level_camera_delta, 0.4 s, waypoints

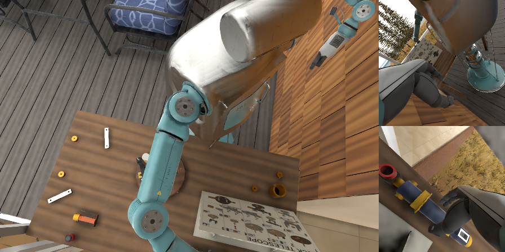R 96 1034 -186, 9 90 43, -19 44 -88, 64, tips 15 7 125, 21 86 126, 4 87 125. L 545 816 587, 0 100 0, 62 0 78, 33, tips 15 -14 124, 15 -80 125, 6 -44 74. Base. Camera 1122, 2 94 34, 100 -2 0

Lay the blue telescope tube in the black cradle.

R500538497500500500499t500501500i500500500m500499500 L500500500500500500501t500500500i500500500m500500500
